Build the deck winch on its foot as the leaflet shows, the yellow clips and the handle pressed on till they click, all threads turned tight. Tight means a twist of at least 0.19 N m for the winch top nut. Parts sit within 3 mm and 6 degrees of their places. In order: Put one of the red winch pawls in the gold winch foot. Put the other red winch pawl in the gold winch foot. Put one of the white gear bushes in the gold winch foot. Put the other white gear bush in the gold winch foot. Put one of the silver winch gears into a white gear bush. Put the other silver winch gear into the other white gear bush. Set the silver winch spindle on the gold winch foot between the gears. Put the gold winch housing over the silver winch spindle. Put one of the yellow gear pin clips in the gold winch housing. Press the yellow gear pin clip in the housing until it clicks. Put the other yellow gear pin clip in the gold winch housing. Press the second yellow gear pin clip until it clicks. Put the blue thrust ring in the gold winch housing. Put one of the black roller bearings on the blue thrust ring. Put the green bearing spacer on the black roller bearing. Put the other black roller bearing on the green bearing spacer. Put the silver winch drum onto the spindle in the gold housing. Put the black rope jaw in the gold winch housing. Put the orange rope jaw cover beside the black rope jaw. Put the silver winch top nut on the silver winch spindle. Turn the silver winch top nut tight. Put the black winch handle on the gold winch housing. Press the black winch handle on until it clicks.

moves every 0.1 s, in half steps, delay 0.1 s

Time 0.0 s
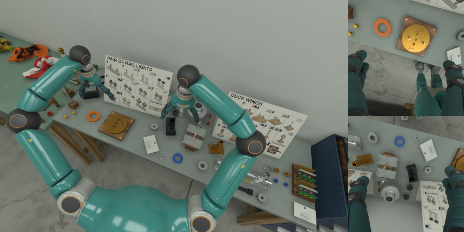C555 R520655359500600500401500512126t500425646i512574647m488574647e576627318 L422672396500600499599500487126t500575645i512426647m488426647e384638338

hold
R499494498e502506510 L500494500
R499482498e503510525 L501482497e495504510
R499466498502500499500e501500525 L501466497502500499500e494502517
R499454498e496476512 L499452498e497490514
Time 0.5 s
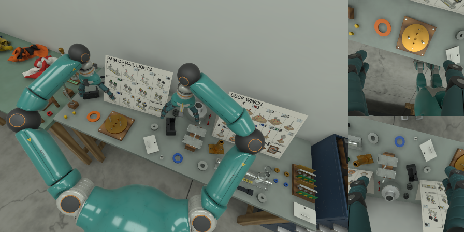C555 R520652358500600500401500512126t500425646i512574647m488574647e576628321 L422669396500600500599500487126t500575645i512426647m488426647e384638338

R500442496502500499500e492456497 L499440496e504476511
R500440496e491446486 L500440496e509468507
R500450496e493450488 L501450497500500500500e507466502
R499458498e496456491 L500456500e504464499
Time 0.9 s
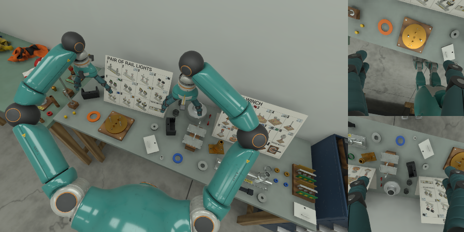C555 R520639357500600502401500512126t500425646i512574647m488574647e574620321 L422656395501600501599499488126t500575645i512426647m488426647e385634341

R499456498e496456491 L500456500502500499500e505460496
R500454500502500499500e495452487 L500454500e508456493
R500454500e492452484 L499454498e512452491
R501460502e491458486 L500462500e515456490
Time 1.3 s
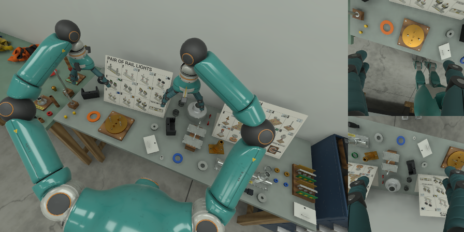C555 R520629357500600502401500512126t500425646i512574647m488574647e573610318 L422646395501600501599499488126t500575645i512426647m488426647e386625340

R502472506498500501500e491468488 L501476504498500501500e518462491
R502490510496500501500e492476490 L502494510496500501500e519474493
R502506512496500501500 L502510510496500501500
R500508506
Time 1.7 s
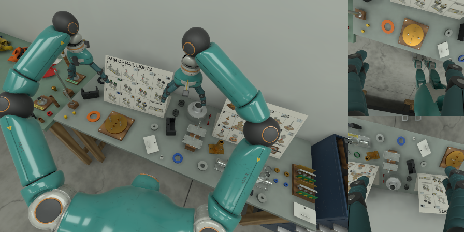C555 R520624358500600501401500512126t500425646i512574647m488574647e571602316 L422642396500600500599500488126t500575645i512426647m488426647e390617338

hold
R499492496502500499500 L499490498
hold
E496500
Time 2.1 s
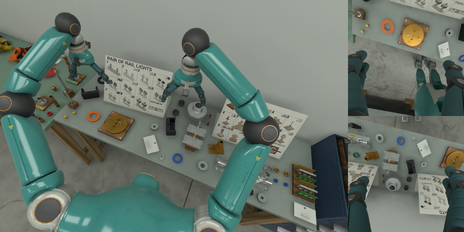C555 R520626359500600500401500512126t500425646i512574647m488574647e571603316 L422643396500600499599500488126t500575645i512426647m488426647e390617338

E476499
E445497
E416495
E403494
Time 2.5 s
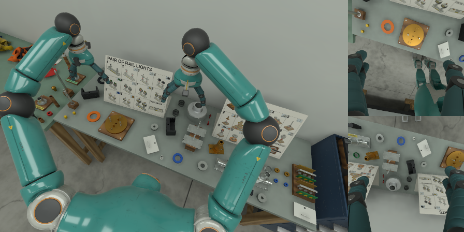C555 R520626359500600500401500512126t500425646i512574647m488574647e571603316 L422643396500600499599500488126t500575645i512426647m488426647e390617338

E412495
R500498500 E440497
hold
hold
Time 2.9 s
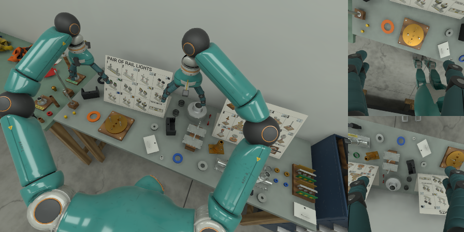C555 R520626359500600500401500512126t500425646i512574647m488574647e571602316 L422643396500600499599500488126t500575645i512426647m488426647e390617338

hold
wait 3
E501500
E514500
E540500
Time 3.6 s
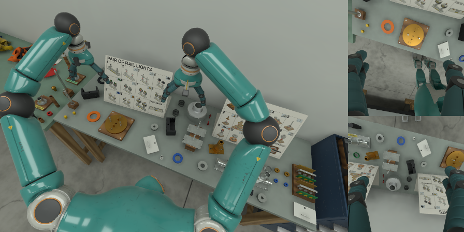C555 R520626359500600500401500512126t500425646i512574647m488574647e571602316 L422643396500600499599500488126t500575645i512426647m488426647e390617338

E573500
E606500
E631500
E645500
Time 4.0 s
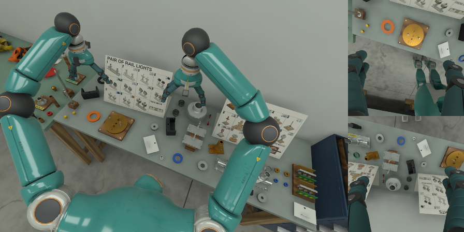C555 R520626359500600500401500512126t500425646i512574647m488574647e571602316 L422643396500600499599500488126t500575645i512426647m488426647e390617338

E645500
E633500
E610500
E577500
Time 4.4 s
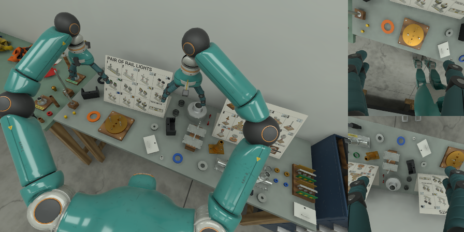C555 R520626359500600500401500512126t500425646i512574647m488574647e571602316 L422643396500600499599500488126t500575645i512426647m488426647e390617338

hold
hold
hold
hold
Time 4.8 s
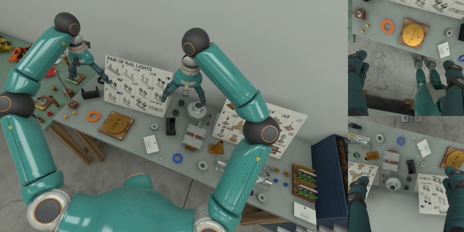C555 R520626359500600500401500512126t500425646i512574647m488574647e571602316 L422643396500600499599500488126t500575645i512426647m488426647e390617338

hold
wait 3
R501500502
R502502509504502499500
R504504516511504497500
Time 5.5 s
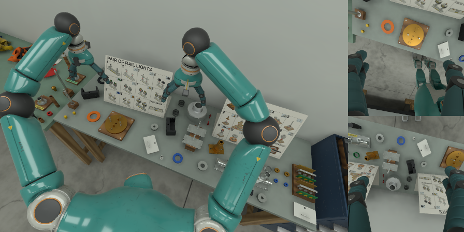C555 R520626359500600500401500512126t500425646i512574647m488574647e571602316 L422643396500600499599500488126t500575645i512426647m488426647e390617338

R507506521516504496500
R509506527518504495500
R513506535522504494500e508496492
R515506542527504493500e512494487
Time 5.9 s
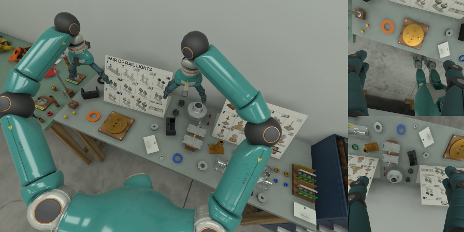C555 R522627365503599512401501515126t500425646i512574647m488574647e572603315 L422643396500600499599500488126t500575645i512426647m488426647e390617338

R518502547532502490500e515492481
R521502551536502489500e516496486
R522492554541500488500e520494481
R524492556543496487500e519496484
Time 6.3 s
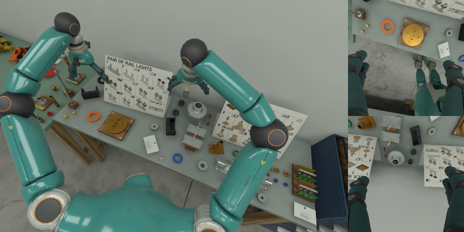C555 R526627376510593536402504518126t500425646i512574647m488574647e575601312 L422643396500600499599500488126t500575645i512426647m488426647e390617338

R523484558546492484500e521498483
R523478560548490482500e522496479
R519470557549484480500e523494475
R511466549550480478500e526496474
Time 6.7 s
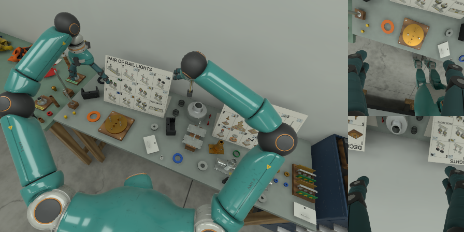C555 R531623389517574566402511514126t500425646i512574647m488574647e579600309 L422643396500600499599500488126t500575645i512426647m488426647e390617338

R505464543550474476500e528500474
R492456535553468475500e528500473
R482450528553464475500e531502471
R470442517552458477500e533506472
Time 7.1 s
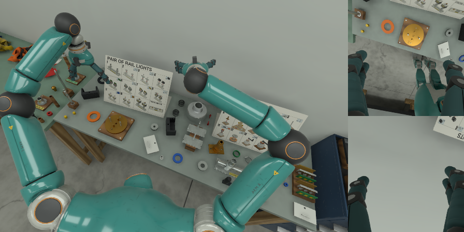C555 R531614399511541591403525500126t500425646i512574647m488574647e585600303 L422643396500600499599500488126t500575645i512426647m488426647e390617339

R465442507550454478500e538510469
R460440495547452482500e535512470
R459438483542452483500e535514470
R460444470538450482500e535516470
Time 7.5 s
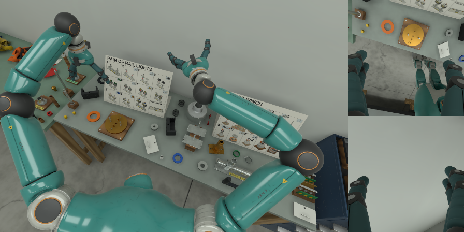C555 R522600399482507598412542480126t500425646i512574647m488574647e591601297 L422643396500600499599500488126t500575645i512426647m488426647e390617338

R462454458537450479500e536516466
R461472446534450474500e534518468
R463494438529450469500e533522470
R467510431527452464500e531522469
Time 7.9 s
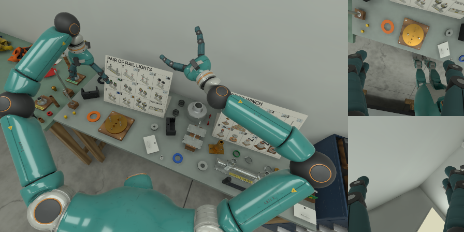C555 R513592389447490584431563465126t500425646i512574647m488574647e598605290 L422643396500600499599500488126t500575645i512426647m488426647e390617338

R475528425523454461500
R484550421518456457500
R495568422513458452500e526520466
R506582425510460449500e526522466
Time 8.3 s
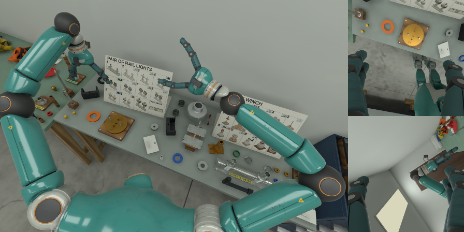C555 R508600372421498561467585459126t500425646i512574647m488574647e605609283 L422643396500600499599500488126t500575645i512426647m488426647e390617338

R519596431506464448500e523524469
R533606434502468447500e521524470
R546608438499474444500e519522468
R560608442495478443500
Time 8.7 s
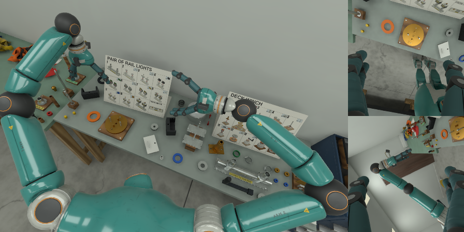C555 R513621357413529540512591460126t500425646i512574647m488574647e610614276 L422643396500600499599500488126t500575645i512426647m488426647e390617339

R571610445493480444500
R580604450490484445500
R587598454488488447500
R591590457487490449500
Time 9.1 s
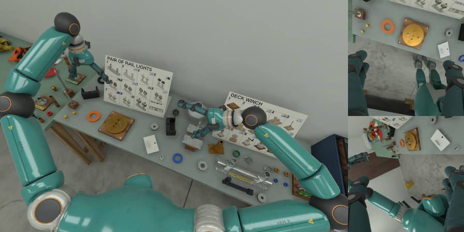C555 R530645345427563527551576460126t500425646i512574647m488574647e614619269 L422643396500600499599500488126t500575645i512426647m488426647e390617338

R595580458487494451500
R597570458484498452500
R594560460486500455500
R589550462485500458500
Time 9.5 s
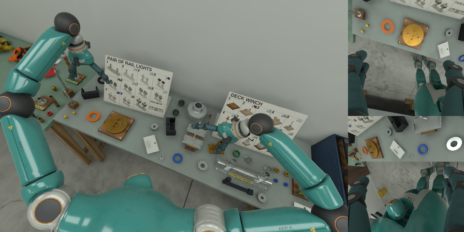C555 R551662336453587517575549456126t500425646i512574647m488574647e616624263 L422643396500600499599500488126t500575645i512426647m488426647e390617338

R584540465486502461500
R577532467487502465500
R569526467488504470500
R562520469489504474500
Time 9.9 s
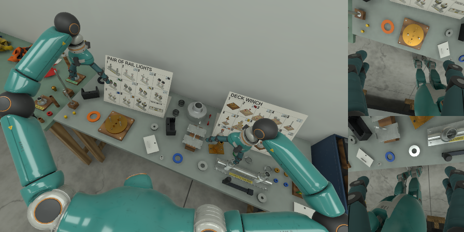C555 R570670328479597509584523452126t500425646i512574647m488574647e617627259 L422643396500600499599500488126t500575645i512426647m488426647e390617338

R555514474490504476500
R545512479491504479500
R536508483492504483500
R527506487495504488500
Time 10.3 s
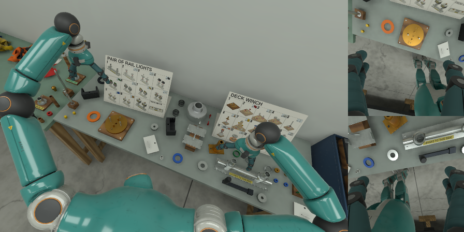C555 R581674323495600502585506448126t500425646i512574647m488574647e618629256 L422643396500600499599500488126t500575645i512426647m488426647e390617338

R517504490496502493500
R510502494
hold
hold
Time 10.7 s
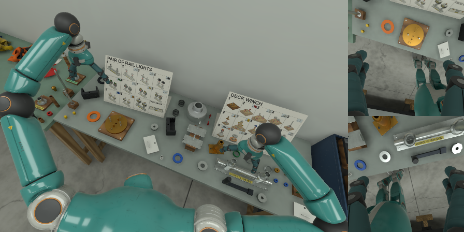C555 R585674321499600500585500447126t500425646i512574647m488574647e618630255 L422643396500600499599500488126t500575645i512426647m488426647e390617338

R503504513498478499500t500501500i500499500m500499500 L489512480500496500500e472492480
R505508526498454499500t500510500i500490500m500490500 L481520464500492500500e452488464
R504510530496438499500t500512500i500488500m500488500 L483516472
R505510528496434499500t500511500i500489500m500489500 L492508485
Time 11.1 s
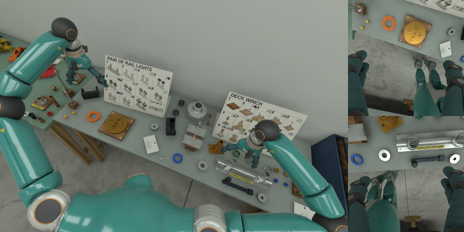C555 R585675324500600499594500467120t500431646i512568647m488568647e618629257 L420646392500600499600500491126t500575645i512426647m488426647e385616335

R507510529496432499500t500508499i500490499m500490499e492480529 L484520469500492500500e462502473
R507510529496430499500t500506500i500489500m500489500 L471538440500482500500e431508448
R505508528497430497500t500506500i500489500m500489500 L459546422501478498500
R503512526495430495500t500506500i500488500m500488500 L456550419500478500500
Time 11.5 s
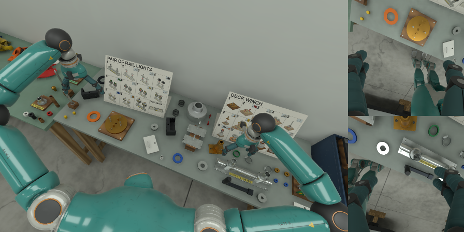C555 R587677330502600495599499517096t500441646i512554647m488554647e617625264 L415651382500600500600500499126t500575645i512426647m488426647e376616328

R505508528497430495500t500507500i500489500m500489500 L457546422500480500500
R507510529497430497500t500508500i500489500m500489500e491486525 L460548420498480499500
R507510529497430497500t500508500i500488500m500488500 L460548418498478499500
R505508528499432496500t500509500i500488500m500488500 L460548420500478500500
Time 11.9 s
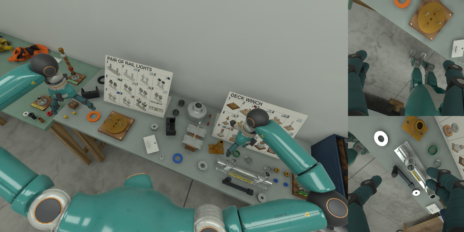C555 R588680336507600495577498564075t500450646i512541647m488541647e615623270 L406662365500600500599500515126t500575645i512426647m488426647e361622313

R505510528499442496500t500509500i500488500m500488500 L459546424500480500500
R507510527499454496500t500509500i500494500m500494500 L462542427500482500500
R503506518501474498500t500511500i500494500m500494500 L469536440498488499500
R502502507500490500500t500512500i500496500m500496500 L479526457
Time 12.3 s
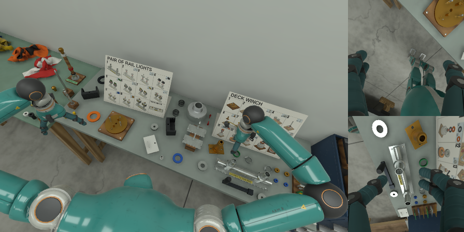C555 R589682342511599497547497588053t500460646i512530647m488530647e614621275 L398671349500600501596500529126t500575645i512426647m488426647e351627296

Rt500508500i500499500m500499500 L488514476
Rt500508498i500492498m500492498 L496504493500500500500
Rt500504500i500499500m500499500
Rt500508498i500494499m500494499
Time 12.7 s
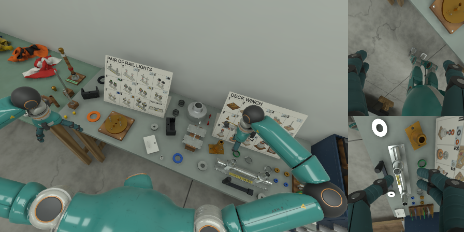C555 R589682343511599497545497589036t500471645i512525646m488525646e614621276 L396674344500600501595500530126t500575645i512426647m488426647e349629289

Rt500516495i500489497m500489497
Rt500500501i500502500m500502500
Rt500495502 B501501499
B504505497
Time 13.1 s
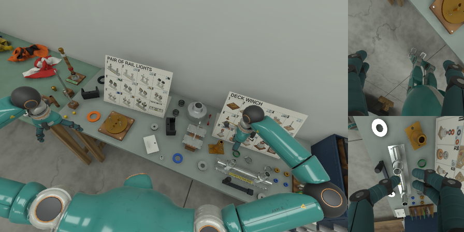C555 R589682343511599497545497589024t500479644i512520645m488520645e614621276 L396674345500600501595500530126t500575645i512426647m488426647e349629289

B508510494
Rt500499500 B512515490
B517520487
B521524484
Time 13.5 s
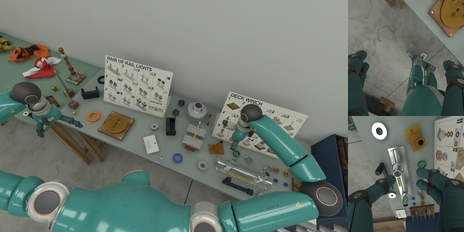C555 R587682344511599497547497588035t500473646i512526646m488526646e611622277 L394673351500600501596500528126t500575645i512426647m488426647e346629295

B524528482
B526531480
B528533478
B530535477
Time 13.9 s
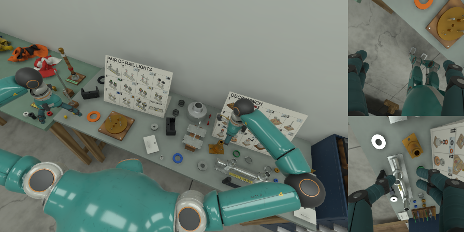C555 R581682351511599497552497585035t500473645i512526646m488526646e601622281 L388674368500600501597500523126t500575645i512426647m488426647e338629313

B531536476
B531537476
B531536476
B530535477
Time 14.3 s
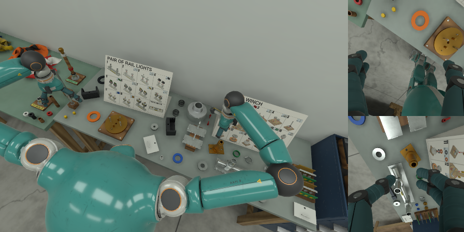C555 R574682359510599496558497581035t500473645i512526646m488526646e589622288 L383674390500600501599500516126t500575645i512426647m488426647e329629338

B529533478
B526531480
B524528482
B520524484
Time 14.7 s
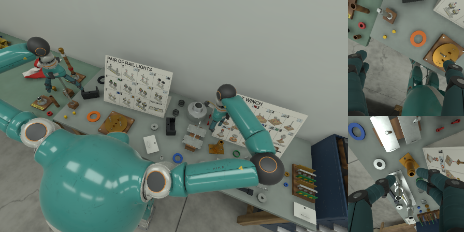C555 R568682367510599495563497577035t500473645i512526646m488526646e579622295 L379674410500600500600500509126t500575645i512426647m488426647e322629363

B517520487
B513516490
B509511493
hold
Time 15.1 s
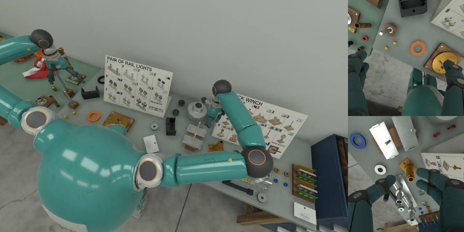C555 R565682371510599495566497575035t500473645i512526646m488526646e572621300 L378674421500600500600500506126t500575645i512426647m488426647e319629378

hold
hold
hold
hold
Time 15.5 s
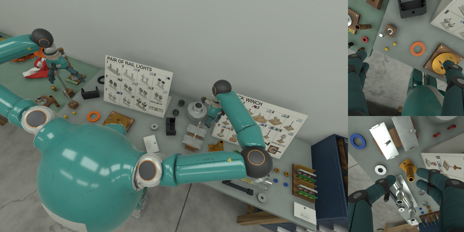C555 R565682371510599495566497575035t500473645i512526646m488526646e572621300 L378673421500600501600500505126t500575645i512426647m488426647e318629380

hold
E510509
E533531
E559555
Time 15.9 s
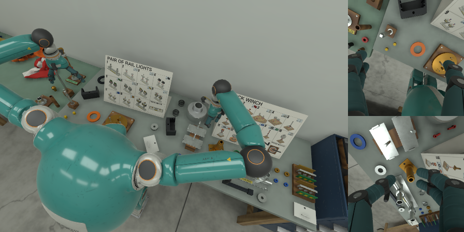C555 R565682371510599495566497575035t500473645i512526646m488526646e571622300 L378674422500600501600500505126t500575645i512426647m488426647e318629380

E574569
E566562
hold
hold
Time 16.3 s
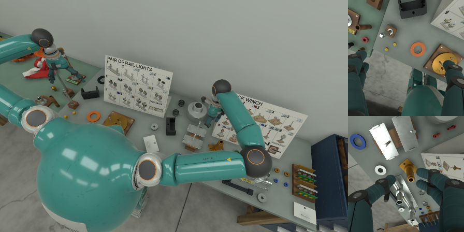C555 R565682371510599495566497575035t500473645i512526646m488526646e571622300 L378674422500600501600500505126t500575645i512426647m488426647e318629380

hold
hold
hold
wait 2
R503516520
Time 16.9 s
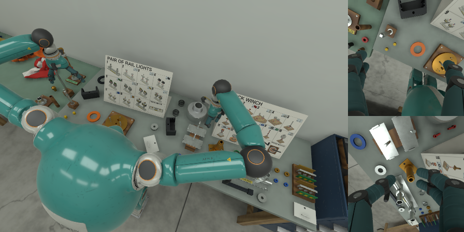C555 R565682371510599495566497575035t500473645i512526646m488526646e571621300 L378674422500600501600500505126t500575645i512426647m488426647e318629380

R506536541
R509552561
R512562573
R512568577
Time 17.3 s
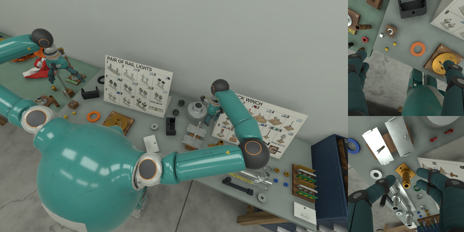C555 R566688379510599494566498575035t500473645i512526646m488526646e571621308 L378674422500600501600500505126t500575645i512426647m488426647e318629380

R513570575
R520570573e488522579
R526572574e483526579
R534570570
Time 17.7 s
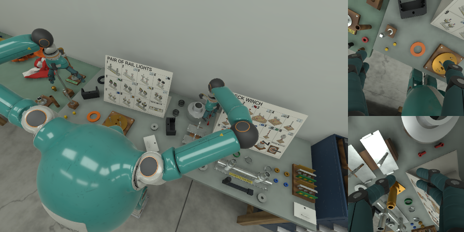C555 R569703395510599494566498575035t500473645i512526646m488526646e569625326 L378674422500600501600500505126t500575645i512426647m488426647e318629380

R540570566
R545566562
R548562556
R541550545
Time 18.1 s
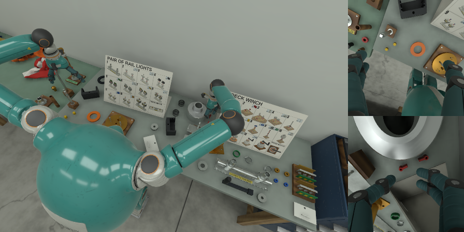C555 R577718410509599494566498575035t500473645i512526646m488526646e566635342 L378674422500600501600500505126t500575645i512426647m488426647e318629380

R530538535
R516520519
R506506507
hold
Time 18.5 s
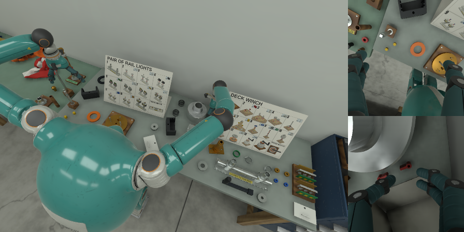C555 R583727417509599495566498575035t500473645i512526646m488526646e562645351 L378674422500600501600500505126t500575645i512426647m488426647e318629380

hold
R501510498500496500500
R501522498500492500500t500504499i500498500m500498500
R499528497500492500500t500501500
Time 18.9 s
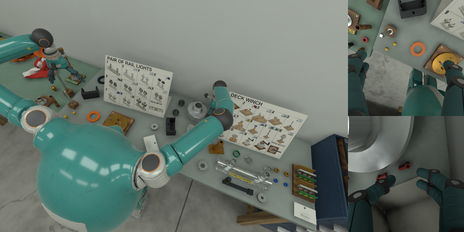C555 R583727417509599495565497576035t500473645i512526646m488526646e562645351 L378674422500600501600500505126t500575645i512426647m488426647e318629379

R498528499500494500500t500503499
R500524500500496500500t500499500i500501500m500501500
R500518500i500500501m500500501
R500508500
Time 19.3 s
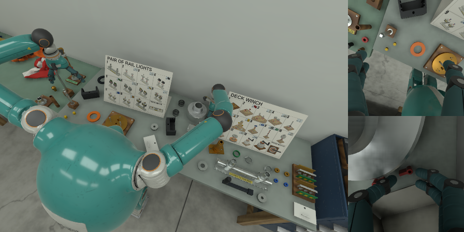C555 R583733417510599495562498579031t500476645i512524646m488524646e562648352 L378674422500600501600500505126t500575645i512426647m488426647e318629380

hold
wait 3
Rt500502501i500497500
Ri500498501
Rt500502501
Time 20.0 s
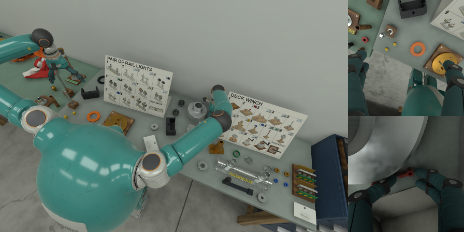C555 R583734417510599496562498579031t500475645i512523647m488524647e562649352 L378674422500600501600500505126t500575645i512426647m488426647e318629380

Rt500504500i500498501
Rt500504500i500497500
Rt500504500i500497500
Ri500496500
hold
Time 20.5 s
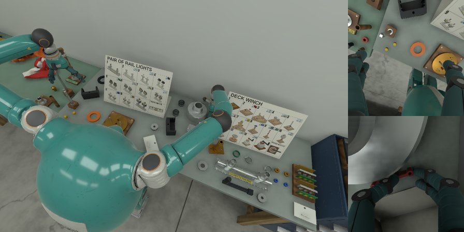C555 R583734417510599496562498579025t500480646i512520648m488524647e562649352 L378674422500600501600500505126t500575645i512426647m488426647e318629380

Rt500501499i500496499
Ri500495499
Rt500502499
Rt500503499
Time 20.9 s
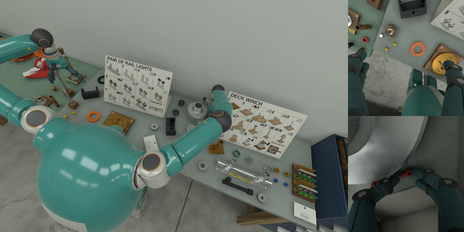C555 R583734417510599496562498579024t500480646i512518648m488524647e562649352 L378674422500600501600500505126t500575645i512426647m488426647e318629380

R500498500
R500482500t500504499
R500468500t500504499
R500476500
